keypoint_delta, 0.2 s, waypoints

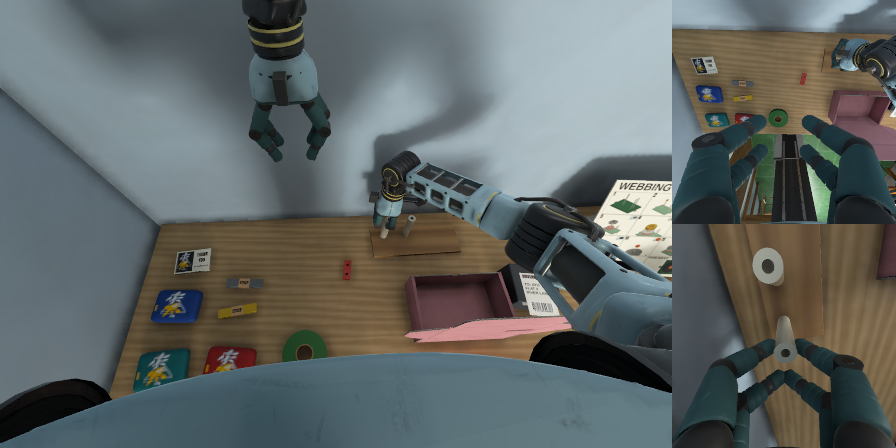R 135 689 407, -5 100 0, -9 0 -100, 14, tips 19 -14 131, 19 17 132, -19 6 128, -19 -5 128. L -65 307 316, 1 99 -12, 100 0 6, 36, tips 18 26 131, 19 -26 131, -19 -26 131, -19 26 131. Base. Camera 1603, 0 87 49, 100 0 0

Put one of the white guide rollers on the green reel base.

R512458494497500485504500512t500517493i500473487m500485492r500515491 L500500500505500501496500500t500500500i500500500m500499500r500501500 B500500500
